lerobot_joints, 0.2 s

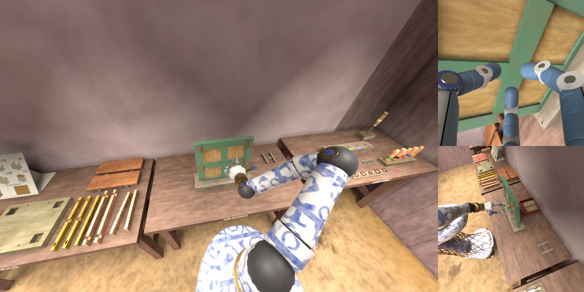R joints 60 61 54 143 3 -65 141, 547 -42 277, 90 -2 -44, -42 23 -88, 27, tips 0 -22 147, 18 11 146, -18 11 146. Torso joints 592. Base. Head -10 43. Camera 21 137 942, 72 -13 -68, -18 -98 0
{"j1.pos": 60.4, "j2.pos": 61.1, "j3.pos": 54.0, "j4.pos": 143.3, "j5.pos": 2.5, "j6.pos": -64.5, "j7.pos": 141.3, "grip.pos": 19, "thumb_x.pos": 0.0, "thumb_y.pos": -21.6, "thumb_z.pos": 146.6, "index_x.pos": 18.5, "index_y.pos": 10.8, "index_z.pos": 146.5, "middle_x.pos": -18.1, "middle_y.pos": 11.0, "middle_z.pos": 146.1, "t1.pos": 592.4, "forward.pos": 0.0, "left.pos": 0.0, "turn_left.pos": 0.0, "pan.pos": -10.2, "tilt.pos": 43.0}

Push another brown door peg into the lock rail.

{"j1.pos": 65.7, "j2.pos": 67.4, "j3.pos": 46.6, "j4.pos": 140.7, "j5.pos": -15.4, "j6.pos": -66.7, "j7.pos": 140.3, "grip.pos": 19, "thumb_x.pos": 0.0, "thumb_y.pos": -21.8, "thumb_z.pos": 147.4, "index_x.pos": 18.5, "index_y.pos": 11.2, "index_z.pos": 146.7, "middle_x.pos": -18.0, "middle_y.pos": 10.7, "middle_z.pos": 146.6, "t1.pos": 592.5, "forward.pos": 0.1, "left.pos": 0.0, "turn_left.pos": 0.0, "pan.pos": -10.2, "tilt.pos": 43.0}
